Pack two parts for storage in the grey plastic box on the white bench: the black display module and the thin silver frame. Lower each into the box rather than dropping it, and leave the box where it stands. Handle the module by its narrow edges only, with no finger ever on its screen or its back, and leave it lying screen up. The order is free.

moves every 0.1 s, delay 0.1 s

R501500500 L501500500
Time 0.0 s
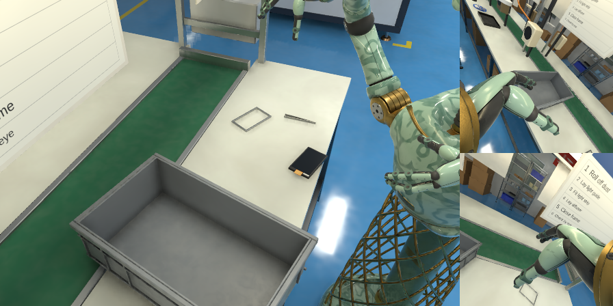C543 R528599466465593494424475560081t513490603i518589604m503590605e581606486 L578617373444536574567467567081t513510603i518411604m503411605e649624320

R501502500 L501503500
R502509500e499509500 L502509500e499509500
R502517501e499517499 L502517500e499517500
R501523500e499522501 L501523500e500522500
R501525500e499523502 L501525500e501522499
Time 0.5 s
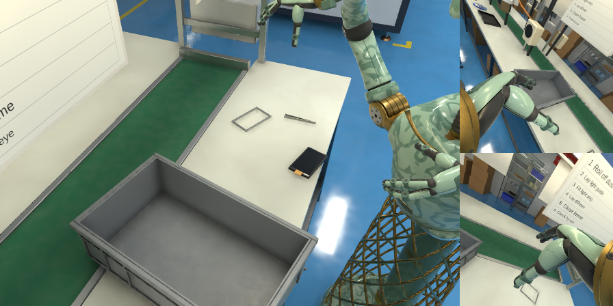C543 R528605466465593494424475560081t513490603i518589604m503590605e581610486 L578623373444536574567467567081t513510603i518411604m503411605e649628320

R501523500e499522501 L501522500e500521500
R502520500e500520500 L501520501e499520500
R502519501e500519499 L502519501e499519500
R502517501e500519498 L502518500e499519500
R501512500e500516494 L501513500e498516501
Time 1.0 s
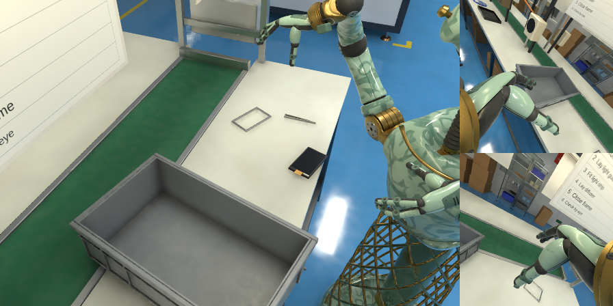C543 R528617466465593494424475560081t513490603i518589604m503590605e581621487 L578635373444536574567467567081t513510603i518411604m503411605e649640320

hold
R501501500
hold
hold
hold
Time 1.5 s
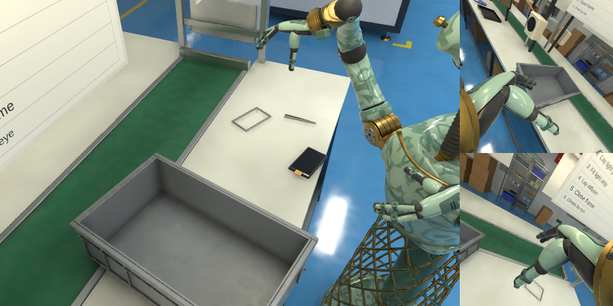C543 R528619466465594494424475560081t513490603i518589604m503590605e581625486 L578637373444536574567467567081t513510603i518411604m503411605e649644320

hold
Ri499500500m500493500
Ri497500500m500474495
Ri496500500m501455478
Ri496500500m502456461
Rm501473463
Rm500490478
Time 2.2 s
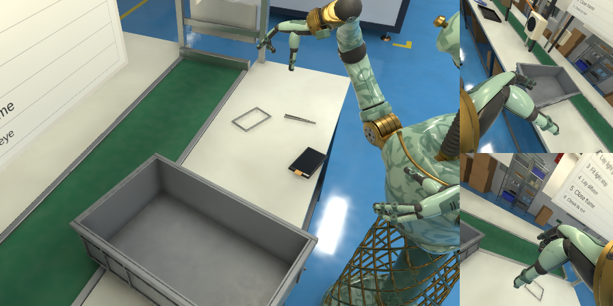C543 R528619466465594494424475560065t513490603i514589604m504546586e581625486 L578637373444536574567467567081t513510603i518411604m503411605e649644320

Rm501498494
Rm500499497
hold
R499501500m500500498
R495502500500502501500
R489505501501503502500
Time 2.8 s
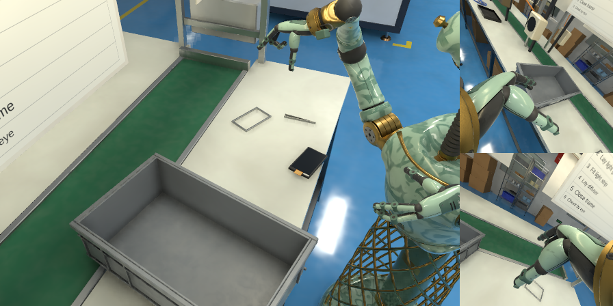C543 R528619466465594494424475560060t513489603i513588604m505536563e581626486 L578637373444536574567467567081t513510603i518411604m503411605e649644320

R482508502502504503500e497501498
R476510503502505504500e498500497
R471513504503505505500e495501497
R467518507504506505500e493502497
R464522509505506505500e492502496
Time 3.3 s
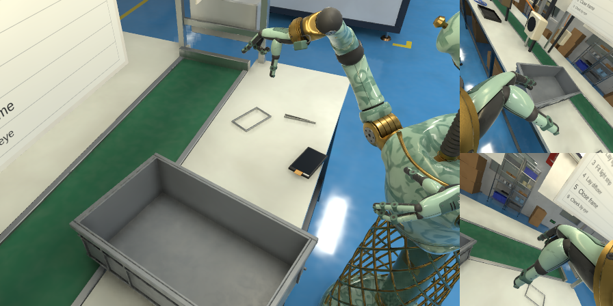C543 R516624467460591501431469565060t513489603i513588604m505537562e579626485 L578637373444536574567467567081t513510603i518411604m503411605e649644320

R463527512506505506500e492503497
R462532516506504506500e492504498
R464537520507502505500e491504497
R467542523507501503500e491505497
R471547527507500501500e491505497
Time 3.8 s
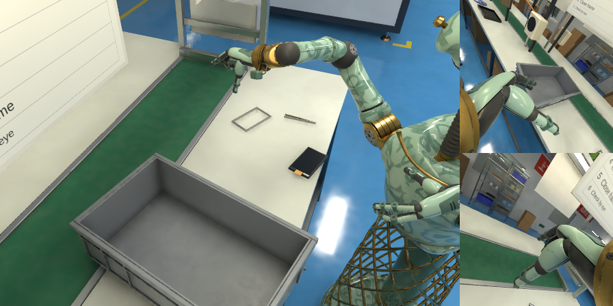C543 R494640475452587515440455567060t513489603i513588604m505537562e575628483 L578637373444536574567467567081t513510603i518411604m503411605e649644320

R477552531506498500500e492505498
R485555535505497498500e492505498
R494556538504497495500e493505498
R504556541502497492500e493505498 L502500500
R513555542500497490500e494505499
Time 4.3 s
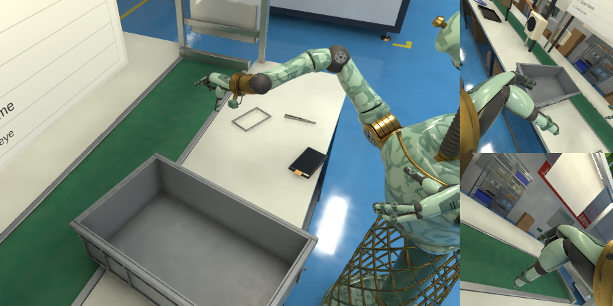C543 R482669493454586523437451560060t513489603i513588604m505537562e571631483 L578637373444536574567467567081t513510603i518411604m503411605e649644320

R522550542499498490500e494504499
R529543541497500489500e495503498
R533535538494501489500e496502497
R536526534493502490500e497500497
R538519530492503490500e498499496
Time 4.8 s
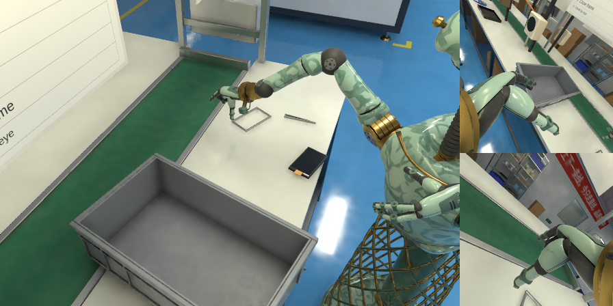C543 R493694514470593518427465559060t513489603i513588604m505537562e569632483 L578637373444536574567467567081t513510603i518411604m503411605e649644320

R539514525491504491500
R537509521491505492500e498499495
R535505516492506492500e497499494
R531502512493506493500
R525501509494505494500
